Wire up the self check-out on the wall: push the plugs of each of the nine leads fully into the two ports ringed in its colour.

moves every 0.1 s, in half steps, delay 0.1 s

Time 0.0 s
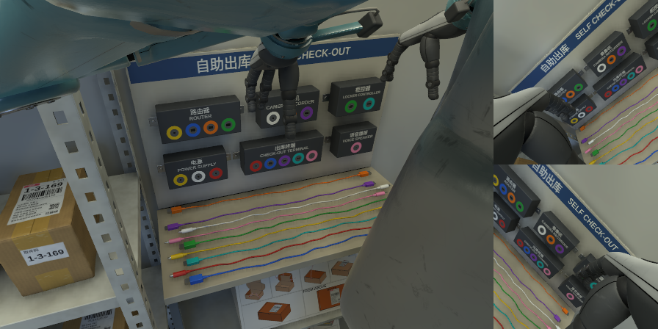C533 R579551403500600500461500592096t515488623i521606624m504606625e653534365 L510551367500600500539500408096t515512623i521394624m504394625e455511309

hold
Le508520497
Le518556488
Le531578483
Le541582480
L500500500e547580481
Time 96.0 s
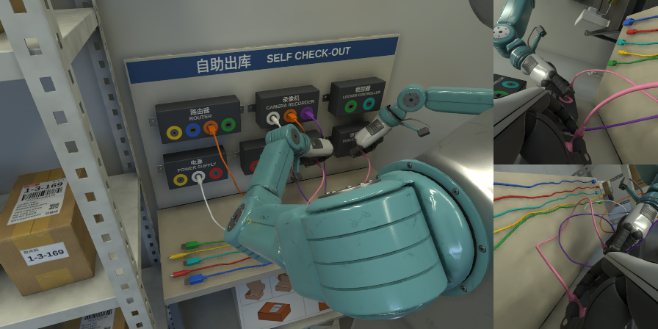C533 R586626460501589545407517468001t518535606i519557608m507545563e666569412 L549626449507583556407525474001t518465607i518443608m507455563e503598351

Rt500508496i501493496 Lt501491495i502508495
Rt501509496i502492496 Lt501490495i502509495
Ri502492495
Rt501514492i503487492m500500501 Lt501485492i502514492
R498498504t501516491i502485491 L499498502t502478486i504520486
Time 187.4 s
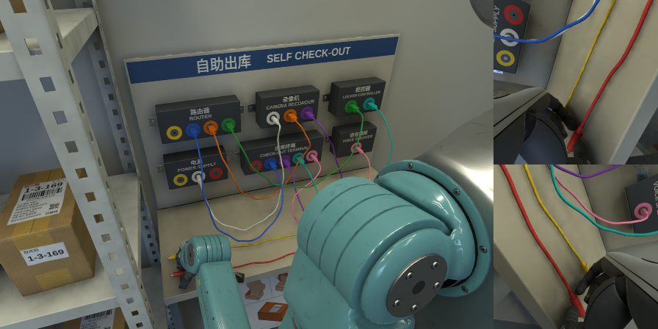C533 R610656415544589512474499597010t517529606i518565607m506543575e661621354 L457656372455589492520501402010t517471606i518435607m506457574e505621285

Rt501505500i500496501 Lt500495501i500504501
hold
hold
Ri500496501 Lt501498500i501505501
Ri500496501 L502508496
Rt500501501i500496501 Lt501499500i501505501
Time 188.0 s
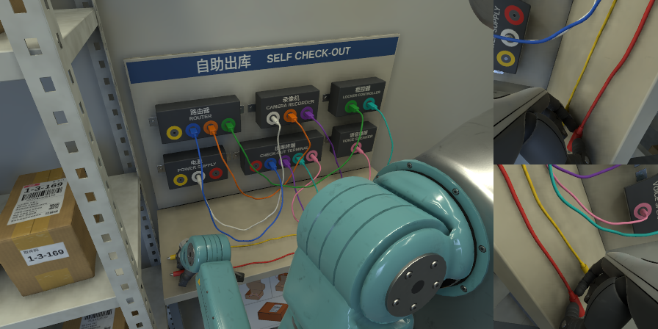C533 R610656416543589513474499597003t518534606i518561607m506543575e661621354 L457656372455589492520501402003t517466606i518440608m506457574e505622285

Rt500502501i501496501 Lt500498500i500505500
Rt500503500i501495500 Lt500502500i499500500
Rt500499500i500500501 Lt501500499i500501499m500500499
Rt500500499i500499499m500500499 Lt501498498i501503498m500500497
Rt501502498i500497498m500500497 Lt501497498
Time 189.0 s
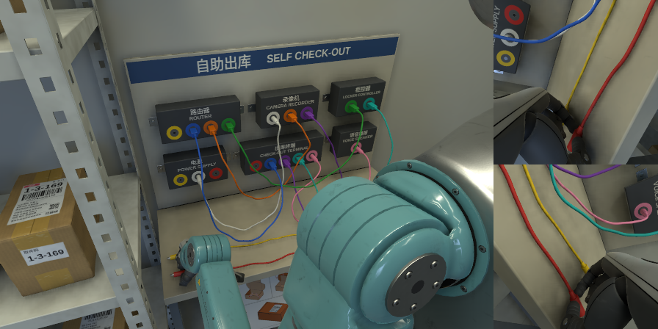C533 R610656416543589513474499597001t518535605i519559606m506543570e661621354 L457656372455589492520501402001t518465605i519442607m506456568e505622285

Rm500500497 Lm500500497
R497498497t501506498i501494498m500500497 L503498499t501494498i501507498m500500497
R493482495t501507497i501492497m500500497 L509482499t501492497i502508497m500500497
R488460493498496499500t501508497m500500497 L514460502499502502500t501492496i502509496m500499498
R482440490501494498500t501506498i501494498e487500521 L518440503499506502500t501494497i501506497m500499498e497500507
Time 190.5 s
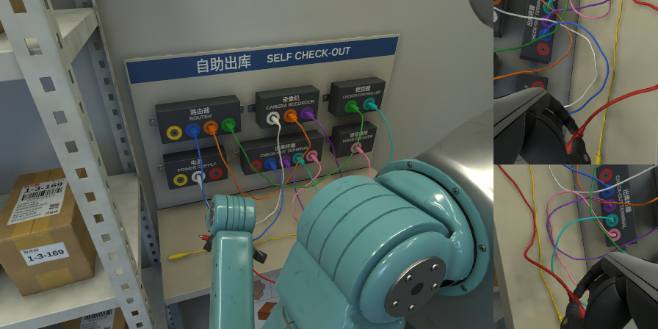C533 R581631404543585530435506576001t518535606i518558607m506545563e637624358 L477631377448585508478495403001t517465606i518443608m506455563e496618287

R418492489498470495500 L525490528488528523500
R416492493496470494500e446486536 L522490531489528521500
R416490497496470494500e446482540 L518492534491528520500
R417490502498470495500i501496498e446482531 L518494536492528518500
R417492502498468495500e448480535 L513494536495530517500
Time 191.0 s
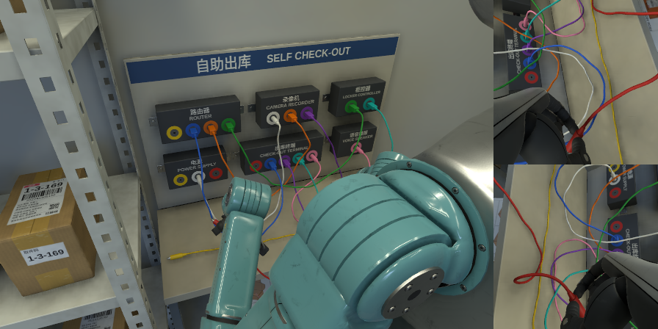C533 R558629403539583539417512555001t518535606i518558607m506545563e621621366 L482628386435574516456480413001t517465606i518443608m506455563e490616296

R418492500498468495500t501504498e453470550 L509496536496530514500
R416492497499468493500t501505498i501495498e455462559 L506496537498530510500
R418492494498468495500t501506497i501494497e455456559 L502496536500530506500
R420496490498468495500t501507497i501493497e458454554 L500498537499530502500
R417496485498466495500t501508496i501493496e458450548 L497498538501532498500
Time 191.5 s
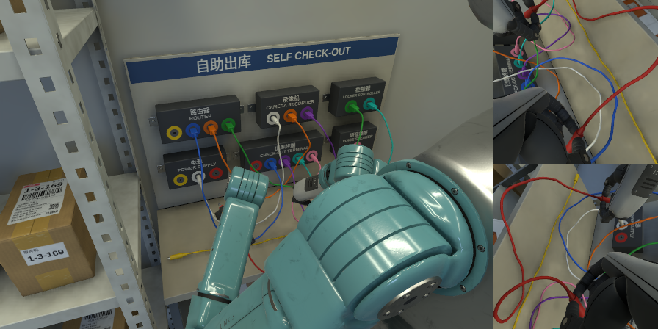C533 R536627402531581549406519529001t518535606i519558608m506545563e609611380 L484627396435569532436473428001t517465606i518443608m506455563e484613302

R421498493498466495500i501492496e461446546 L493498536500532496500
R425500512498466495500t501509495i502491495e466442551 L492498536498532490500
R434502537499466497500e477438555 L490498535497532488500
R445500559499464497500e489434558 L490498533495532485500
R458500569497464497500e497432558 L489498530494534484500
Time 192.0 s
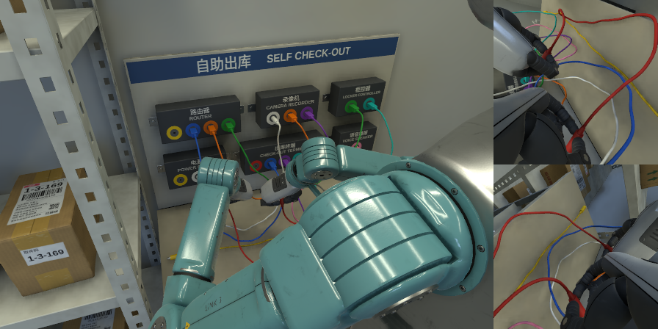C533 R517627408519580557403524499000t518536606i520557608m506545563e600594393 L482627406453574547416478451001t517465606i518443608m506455563e477606308

R468500571498464495500e502434553 L488500529493534482500
R474500567497466497500e502440542 L488500534493528482500
R480500563499470497500e500448530 L488500538492518484500
R484500554498480499500e496456520 L489498541495508487500
R486500544e489464511 L489500537496502494500
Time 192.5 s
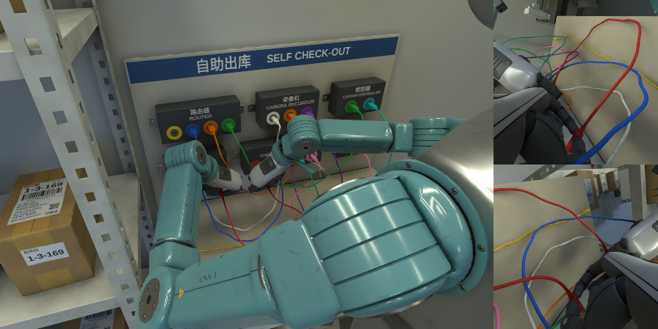C533 R510627425507581559408528472000t518536606i520557608m506545563e599579403 L480627416475583550405489470001t517465606i518443608m506455563e474601320

R490500528500498500500t500506497i500494497e490474504 L494500526
R496498514t500504498i500496498 L497500512
Ri500496498
R500500500
hold
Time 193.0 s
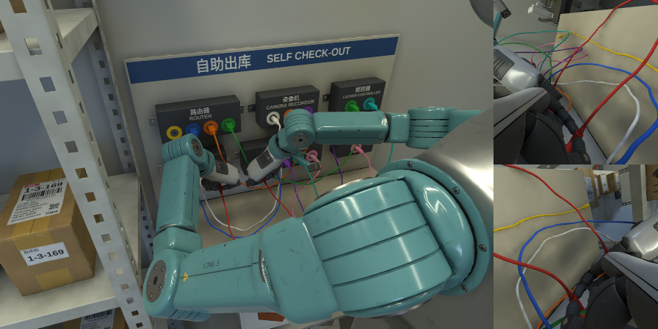C533 R508627429506581559408528471001t518535606i519557608m506545563e598576404 L479627419475583549405489470001t517465606i518443608m506455563e475599324

hold
hold
hold
hold
hold
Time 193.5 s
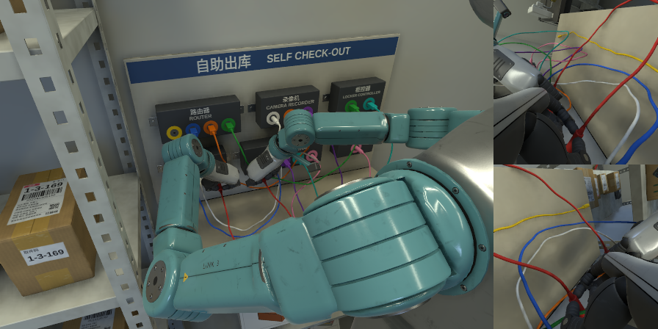C533 R508627429506581559408528472001t518535606i519557608m506545563e598576404 L479627419475583549405489470001t517465606i518443608m506455563e475599324

hold
hold
hold
hold
hold
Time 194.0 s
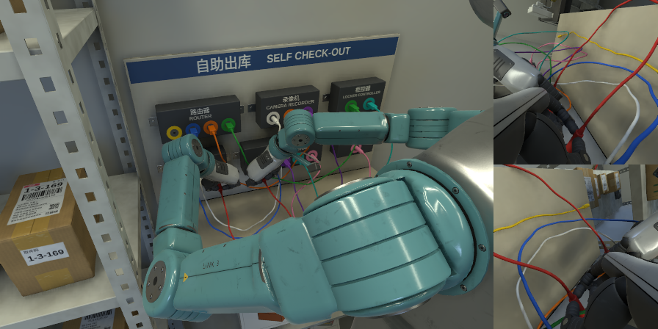C533 R509627429506581559408528472001t518535606i519557608m506545563e598576404 L479627419475583549405489470001t517465606i518443608m506455563e475599324

hold
hold
hold
hold
R495502517500498500500e495488502 L496500520500504500500
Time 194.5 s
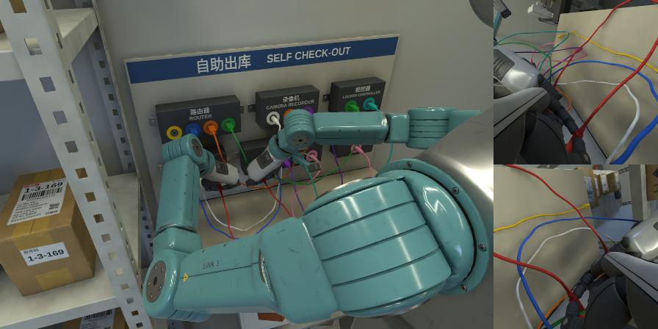C533 R509627429506581559408528472001t518535606i519557608m506545563e598576404 L479627419475583549405489470001t517465606i518443608m506455563e475599324

R490504535497496501500e487478501 L492502536501506498500
R490502535497496501500e485478500 L491502537501506498500
R492500525e488484497 L494502526
R495500513e490488498 L496500516
R496500509e492488499 L496500509
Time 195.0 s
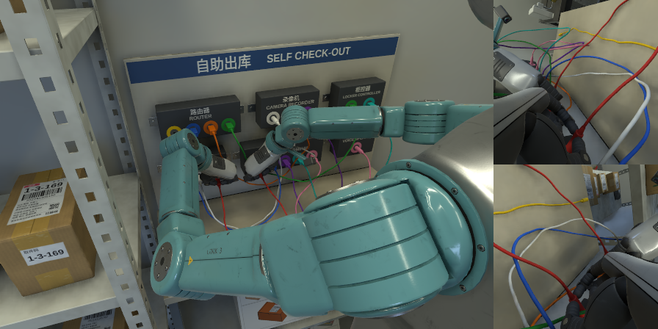C533 R506627436504581558409527469001t518535606i519557608m506545563e595571403 L477628426478583551404490474001t517465606i518443608m506455563e477597331

R498500506 L497498507t501495498i501505498
R500500506 L498498506497500501500t501494497i501506497
R500500506t500505498i500495498 L500498506t501493497i501507496
R501500507t500506497i501494497 L500498506t501492496i502508496
R501498507t500507497i501493497 Lt501491496i502509495
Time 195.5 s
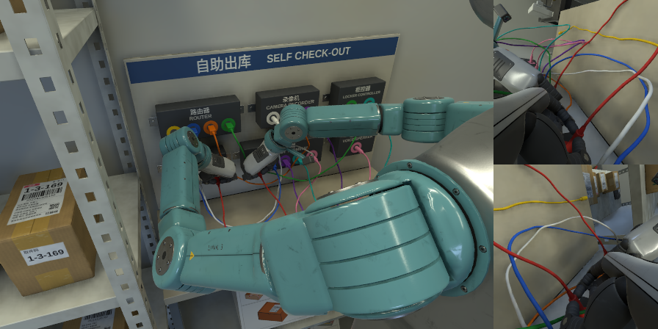C533 R506627436504581558409527469001t518535606i518557608m506545563e594570403 L477627428477583550404490474001t518465606i519443608m506455563e477596333

R501498509t500508496i501492496 L498496506t501490495
Rt501509496
Ri502491495
hold
hold
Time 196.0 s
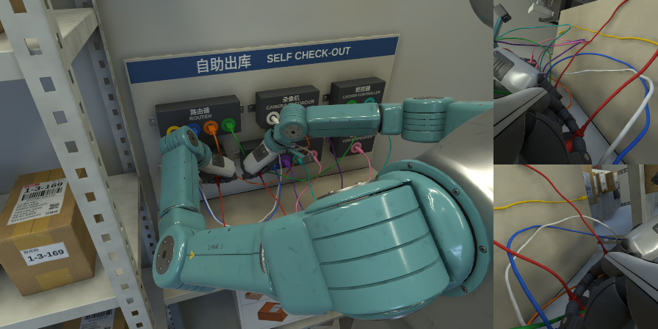C533 R506627437504581558409527469000t519536606i519557608m506545563e593570403 L476627428477583550404490474001t518465606i519443608m506455563e477595333

R502500510
R502502512
hold
hold
hold
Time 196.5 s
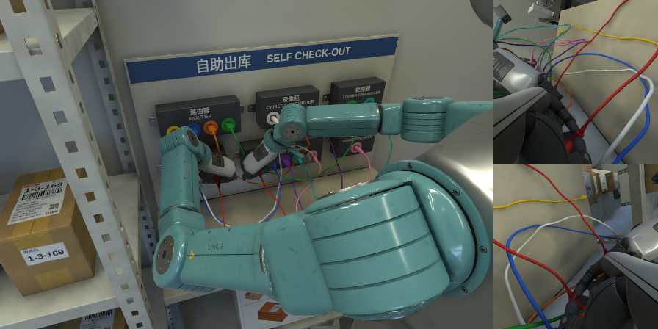C533 R506627437504581558409527469000t519536606i519557608m506545563e593570403 L476627428477583550404490474001t518465606i519443608m506455563e477595333

hold
R504498510 L500498504
R503498512t500515492i502486492m500500501 L500496506t501485492i502514491m500500501
R503496514t501521487i504480487 L499494508t502478487i503520486
R503494514t501521486i503480486 L501492509t503478486i504520486
R502492516t501521486m500500499 L499488513t502478486
R501490518i504479485 L498486514500500500500i504521485m500500499
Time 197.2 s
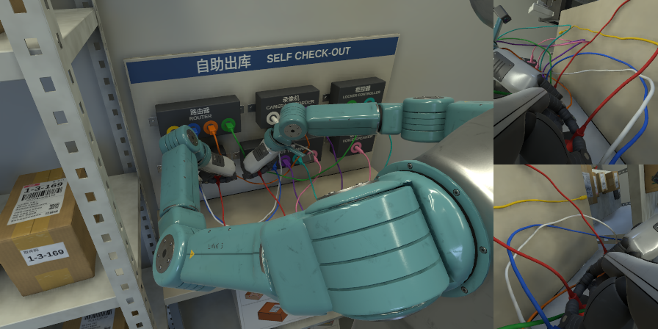C533 R506627437504581558409527469000t520537606i519558608m506545564e593570403 L477627428477584550404490474000t519464606i519443608m506455564e477595334

R500488520t501521486 L496486516
R501488522 L495486517
R501490524 L492488518
R503494525 L489490521
R505494524 L487490521
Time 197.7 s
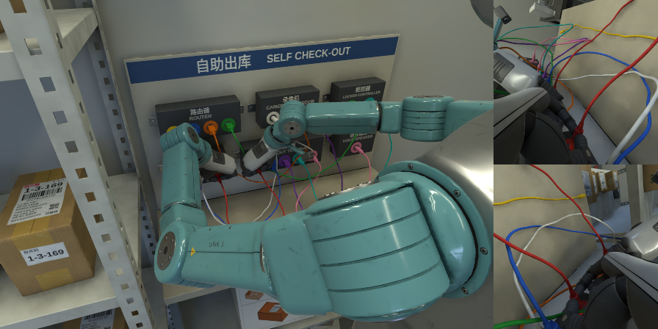C533 R505625439504581559409527469000t520537606i519558608m506545563e592569402 L477626430477583551404490474000t522463606i519443608m506455563e477594335

R506494526 L487490521
L485490520
R508494527 L486492518
hold
L486492518
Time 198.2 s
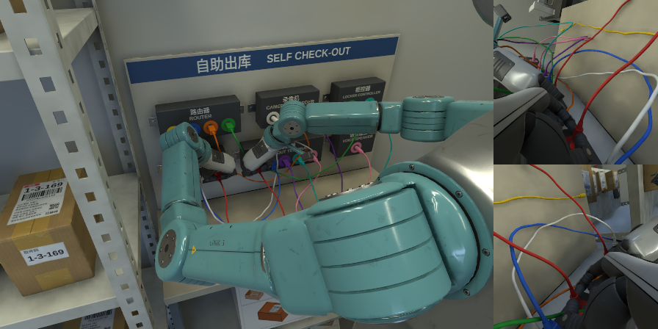C533 R505625439504581559409527469000t520538606i519558609m506545563e592569402 L476625430477582552404490474000t523463606i519443609m506455563e477594335

hold
R507496529
hold
hold
R505498515 L492494510t498484490i503517489
R500500504t500514491i503484489m500500503 L497498503t499494497i501507497
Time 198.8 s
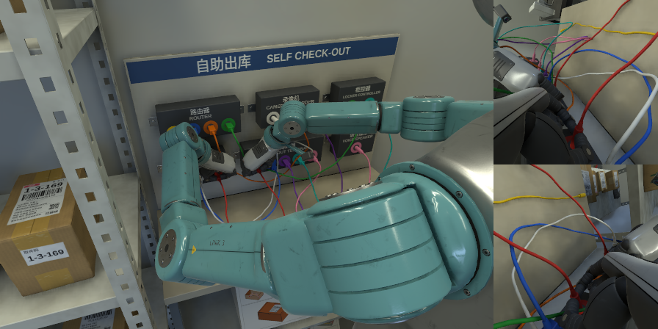C533 R505625439504580559409527469000t520538605i519558609m506545563e593569402 L476625430477582552404490474000t523463606i519443609m506455563e477594335

R501500503t498502498i500497496m500499506 L499498502t500501500i499500500
Rt498493501i499506499m500501508 Lt500501500i500499500
Rt498491502i499507500m500499505 Lt500502500i500498500
Rt498490502i499507500m500500502 Lt500502500i500498499
Rm500500502 Lt499506500i499493499m500500502
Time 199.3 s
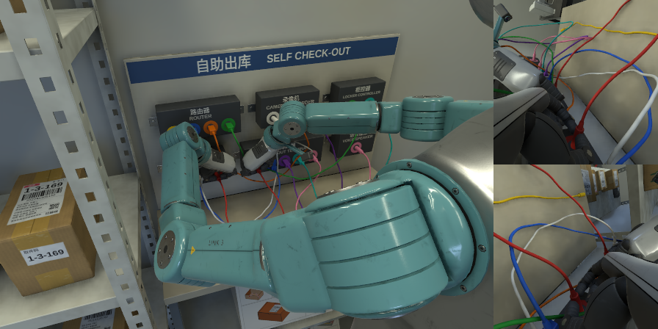C533 R505625439504580559409527470008t518531606i518564608m506544570e593569403 L476625430477582552404490473002t523465606i518441609m506455563e477594335

R502496501t499496500i500501500m500500504 L500498500t497508502i499493499m500501506
R505484487i500499500 L505484489t496505501i499495500
R510470472 L508470471i500499500m500500506
R517462451t500501500i500499500 L515460448t498499499m500500506
R522462431t500502500 L519460430498500499500
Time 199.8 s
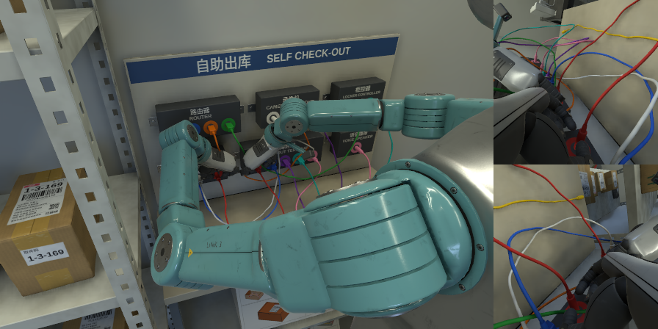C533 R506621435504581559409527469014t517526607i517565607m506544574e597568406 L477621426477583551404490473012t519472607i517434608m506456570e475595330

R530468417497498497500t501503500e531486524 L520470422503494497500t499499500m500500503
R535474411497500497500 L519478423508484497500t499500500
R546482411496508498500 L518486432508474497500m500500501
R558490420497518501500 L517490440508468497500
R573502435497528501500 L514494445510464498500
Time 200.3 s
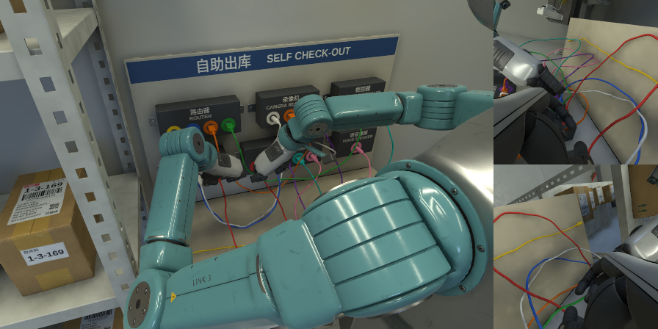C533 R516614413506582557408527472011t518529607i517565608m506544574e605567411 L482614407471580552409493459011t518471606i518434608m506456574e471601309

R586510451497532503500 L508496445510464498500e516526431
R596516469498534506500 L502500444508464497500
R600520484498534506500 L494504448505462498500
R603524493498534506500e571522512 L486506451505462498500
R604526500498534506500 L476510455503462497500
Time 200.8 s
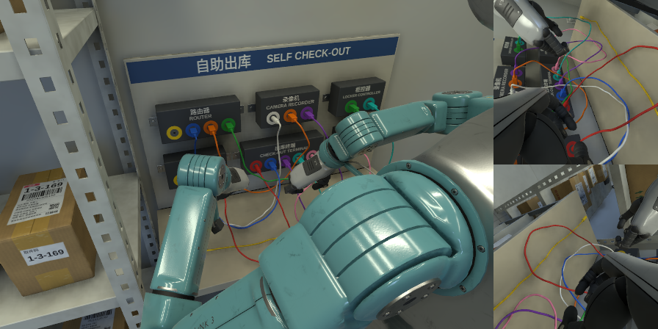C533 R540617403518583552402522499011t518529607i517565608m506544574e620573415 L482614393456578545428499431011t518471606i518434608m506456574e476607292

R604528507500534506500 L466514462503462499500
R603530509500534506500 L461516468501462498500
R602528510500534506500 L457518478500462496500
R602528510500536506500 L453520482500462496500e531522498
R602530510501536507500e586514486 L451524488498462495500
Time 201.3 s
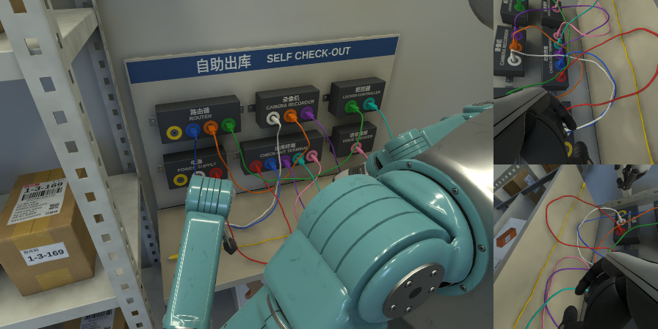C533 R568625405527586544405515529011t518529607i517565608m506544574e643580414 L472618384446579529455502411011t518471606i518434608m506456574e483611285

R601530512501536507500e588510481 L454528491499462493500
R601532512501534507500e592508472 L455530494497460492500
R600536514504536506500e590506466 L458534497497460492500
R599540518504536506500e587500463 L462538502498462490500
R589544525503536508500e579496462 L465542505498462490500
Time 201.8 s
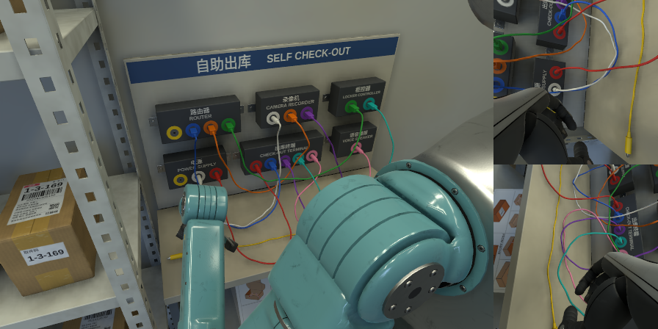C533 R595634408534587536419508558011t518529607i517565608m506544574e668582406 L460626381445583508490502401011t518471606i518434608m506456574e491616290

R564542549503536508500 L471542507498462488500
R535538571504536506500 L478540510498462488500
R508526579504536506500 L482540512498464488500
R489514573503534508500 L486538513499468491500
R481506559502522505500 L490538513500480496500
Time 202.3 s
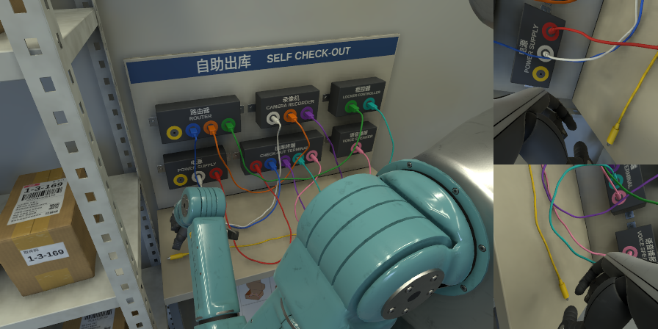C533 R607643423538589526442501581011t518529607i517565608m506544574e672582403 L454637383455589489524500403011t518471606i518434608m506456574e498620301

R483504545501510503500 L495538513
R489500526 L496524509
hold
L500500500
hold
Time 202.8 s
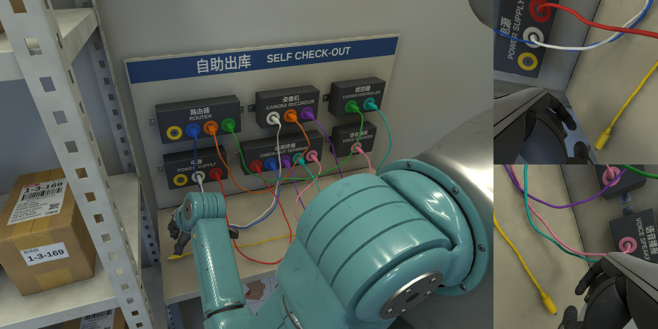C533 R604643431538589524448499585011t518529607i517565608m506544574e669582405 L452644385457589486529500404011t518471606i518434608m506456574e499620302

hold
R501524498e495504502 L500522500
R501548498498498499500 L501544498502500501500
R498554499 L501554498
R500548500 L500548500
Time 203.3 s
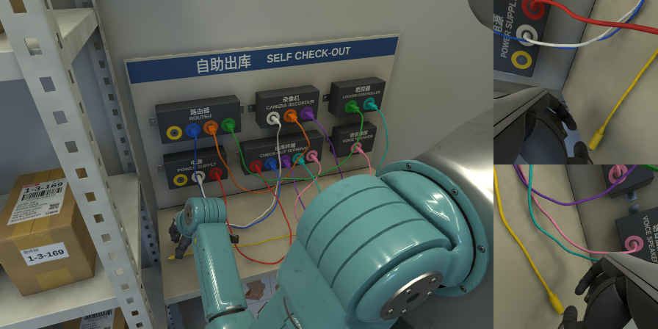C533 R604650431539589524447500585011t518529607i517565608m506544574e668585404 L452650384456589487529500404011t518471606i518434608m506456574e501622300

R500538500 L500538500
R500526500 L500526500
R500512500 L500512500
R501510498
Rt500499500
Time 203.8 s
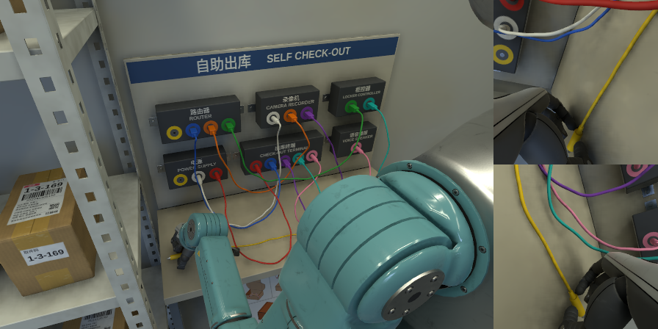C533 R604656431538589524447499585010t517529606i518565607m506544574e667587403 L452656385456589488529501404011t517471606i518435607m506456574e502622300

Rt500502500i500498500m500500499
Rt501505499i501495499m500500497 Lt500497500i500502500
Rt501506498 Lt500495500i500505500
Ri501495499m500500497
Rm500500497 L501506498
Rt500502500m500500497 Li500504501
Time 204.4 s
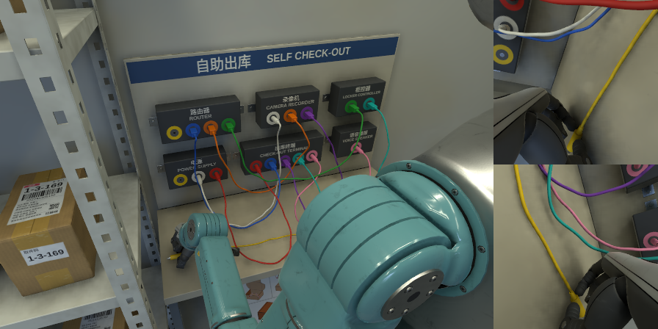C533 R603656431538589524447499585003t518534604i518561605m507544570e667587403 L452656385456589488529501404005t517467606i518438607m506456574e502622300

Rt500501501i500498501m500500497 Li500504501
Ri500497501m500500497 Lt500498501i500504501
Rt500501500m500500497 Lt500497500i500504500
Rt500502500i500496500m500500497 Lt501500500i500500501
Rm500500497 Lt501500499i500502499m500500499
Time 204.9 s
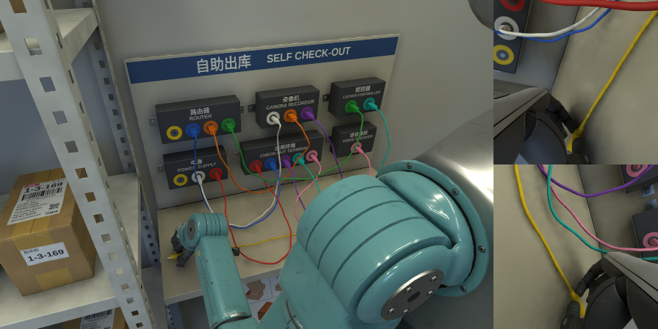C533 R603656431538589524447499585001t518535605i518559606m507544566e667587403 L452656385456589488529501404001t517465607i518442608m506456574e502622300

Rm500501498 Lt501498498i501503498m500500497
Lt501497498i501504498
Rt501503499m500501499 Lt501496499i501504499m500500497
Lm500500497
Lm500500497
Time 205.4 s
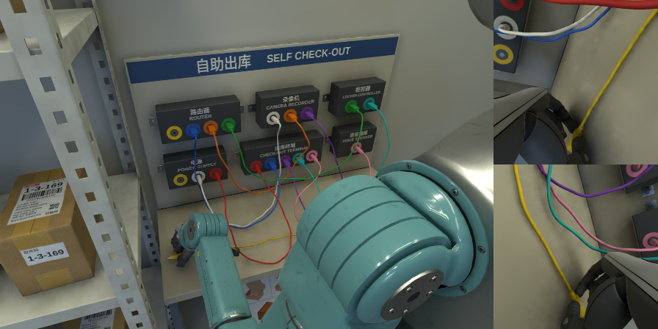C533 R603656431538589524447499585001t518536605i518559606m507545563e667587403 L452656385456589488529501404001t518465605i519442607m507456571e502622300

Li500505499m500500497
hold
R502506496t501504499i501495499 L503504499t501495498i501506498m500500497
R499492493t501506498i501493498 L505494498t501492496i502508496m500500497
R494474489499498497500t501507497i501492497 L510478498m500500497
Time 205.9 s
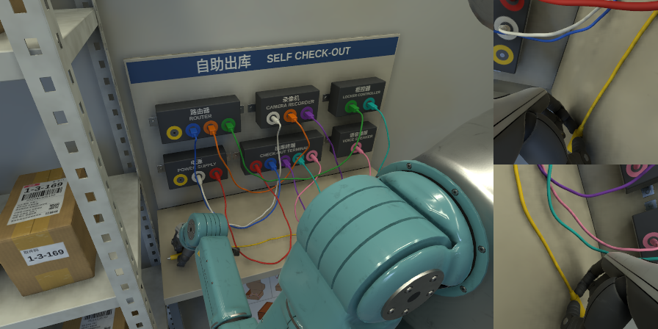C533 R603656431538589524447500585001t518536605i518559606m507545563e667587403 L452656385456589487529501404001t518465606i519442607m507456566e502622300

R490452483501496498500i501493497 L514458497500502500500m500499498
R488442471499492497500t500504498i501496498e500480511 L519448495500504500500t500495498i500505498m500499498
R492442453499486497500t500503499i501496499e505478509 L529444484498510499500t500496499i499504499
R498450434497480497500t500504499 L536444472498514499500i500504498
R497458420497476497500 L544450462498516499500t501496498
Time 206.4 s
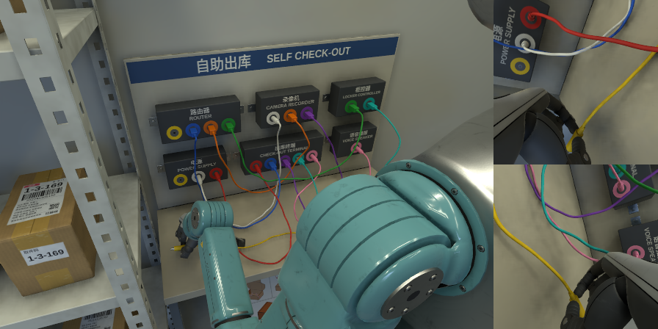C533 R601643422537589527441501580001t518535606i519558607m507545563e668583405 L458644382456589489524500403001t517465606i518443608m507455563e501621297

R492466421498474495500t501505498i501495498 L550458463498518499500t501495497i501505497
R477466441498474495500t501506497i501494497 L550462480497518501500t501494497i501506497
R462462462498478495500t501507496i501493496 L540462502498516499500t501493496i501507496
R453464478499486497500t500506497i500494497e447500523 L515460526498510499500t500494497i501506497
R449468483t500504498i500496498 L488460545t501496498i501504498
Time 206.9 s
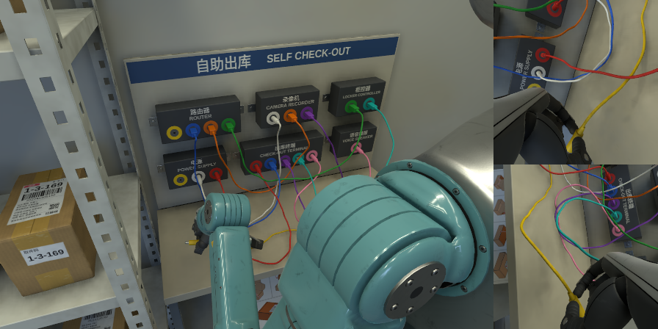C533 R595633407534588533425505566001t518536606i519558608m507545563e662584407 L469633378455589495509499400001t518465606i518443608m507455563e499621295

R444470483498500499500 L473468565
R440468483 L471478574496500500500
R437468484497498497500 L476486566486508503500
R437468484495492496500 L485490550477516503500t500495498i501505497
R439468485494486493500e430486512 L490494533474522506500t500496499i501504498
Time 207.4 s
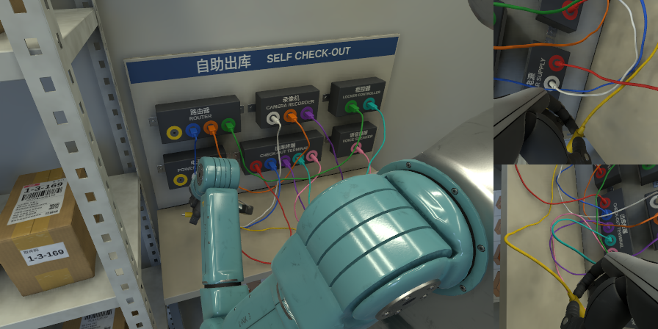C533 R580625403535588532423507564001t518536606i518558608m507545563e641586411 L463626394453588490505491400001t518465606i519443608m507455563e491615315

R441470486494480493500e439478511 L494498524473526508500
R440470488494476493500e444470513 L496500520473528508500t500496498i500504498
R440472488494474493500e445454516 L496498520475528509500
R442472489494474493500e447438519 L497498518478528510500
R443472487496474494500e449442513 L496498516481528509500
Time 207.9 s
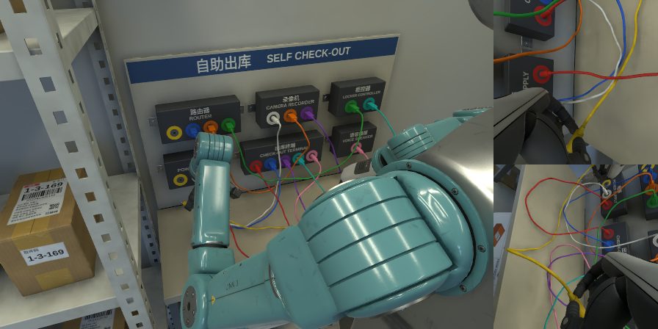C533 R564617399535587535413516547001t518536606i518558608m507545563e626576415 L462625400443580482484467407001t518465606i518443608m507455563e485608324

R443474487496474494500e453460504 L496500514484528508500
R442474489496474494500 L496500514486528507500
R441474490495474496500 L496500514489530506500
R440474492497474497500 L497500512491530505500
R440474494499474497500 L498500510494532504500
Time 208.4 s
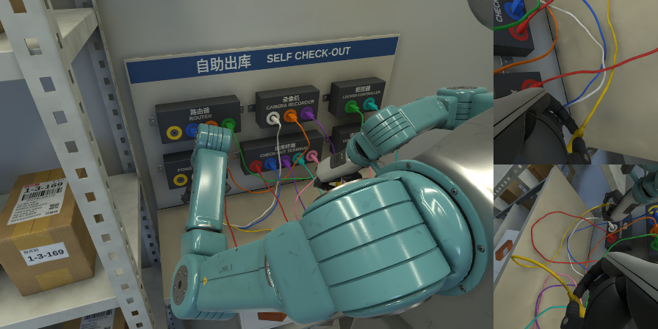C533 R548610396531587539406522524001t518536606i518558608m507545563e614568414 L460625404433573488463453420001t518465606i518443608m507455563e482604327

R439474496498472499500 L497500507496532500500
R441474497498472499500 L497500507497532497500
R442474499498472499500 L497500507500532496500
R440474503497474501500t501505497i501495497 L496500505500532494500
R441476506497472501500t501504498i501496498 L497502503499532491500
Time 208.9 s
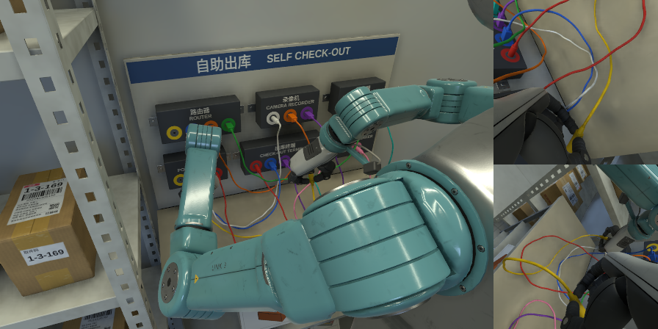C533 R532603396522587545403524500001t518536606i518558608m507545563e605563412 L460625406433574506441452435001t518465606i518443608m507455563e478602325

R443476506497472501500t500505498i501495498 L496502505500534489500
R446478510497472501500t500506497i501494497 L496500505501534487500
R450480509497474503500t500507497i501493497e482482492 L493500501500532485500
R452480510498476506500t501508496i501492496e485476494 L493502501497532481500
R457482510498484504500t501509495i502491495e483468493 L497502503495532485500
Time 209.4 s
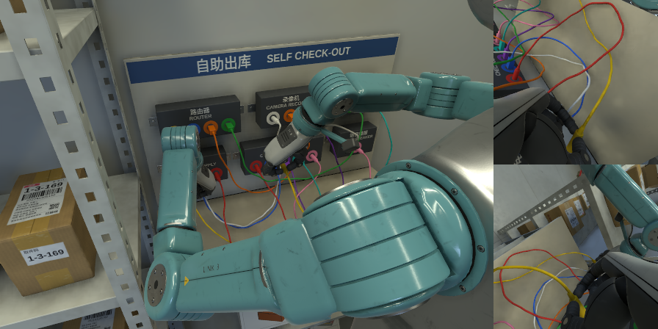C533 R517597398510588546406523476001t517536606i518558608m507545563e600558410 L459625408446581524420460456001t518465606i518443608m507455563e474598324

R461484510498492504500e482462492 L495500507495530491500
R467488510e480466491 L493500517497518497500
R475490509t501506497i501494496e482476490 L492500525
R485494505t501504499i500496498e488488493 L497500518500502500500
L499500508
